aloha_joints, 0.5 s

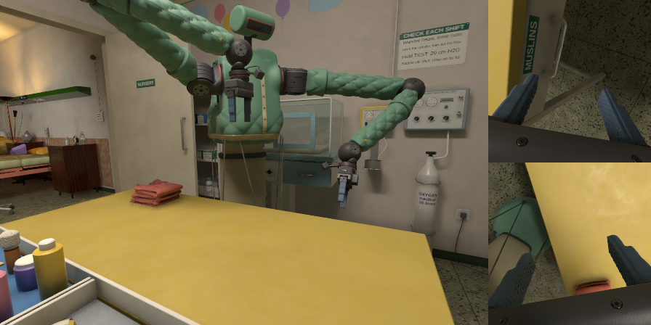R joints 125 42 -126 139 100 -65 38, 501 -131 1159, 0 0 -100, 74 -67 0, 85. L joints 78 67 -125 131 23 -35 -35, 529 247 841, 39 -38 -84, -63 55 -55, 71. Torso joints 803. Base. Camera 1330 -297 1143, -97 20 -16, 21 98 -2
[1.369, 1.163, -2.180, 2.280, 0.400, -0.617, -0.615, 0.64, 2.190, 0.740, -2.195, 2.429, 1.741, -1.127, 0.670, 0.77, 0.803, 0.000, 0.000, 0.000]

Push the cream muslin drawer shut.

[1.367, 1.164, -2.181, 2.277, 0.399, -0.612, -0.616, 0.64, 2.115, 1.048, -2.156, 2.428, 1.665, -1.303, 0.450, 0.85, 0.804, 0.000, 0.000, 0.001]
